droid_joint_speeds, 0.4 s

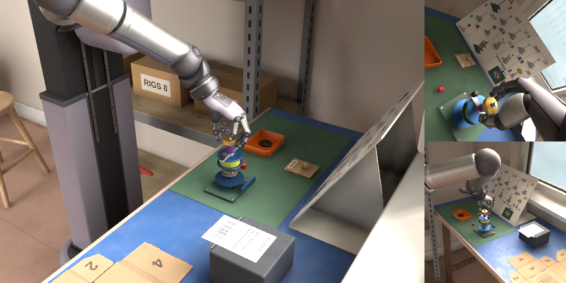R joints 121 41 38 128 42 46 -84, 446 -80 132, -1 0 -100, 97 22 -1, 36, tips 13 15 105, 20 64 105, 5 64 105, -9 34 51. Torso joints 743. Base. Camera 931 -831 652, -50 70 -51, 82 57 -1

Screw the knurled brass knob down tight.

[0.38, -0.87, -0.92, -0.66, -0.11, -2.32, -1.03, 0.54, 0.000, 0.000, 0.000, 0.000, 0.000, 0.000, 0.003, 0.002, 0.000, -0.001, 0.000, 0.005, 0.000, 0.000, 0.000, 0.000]
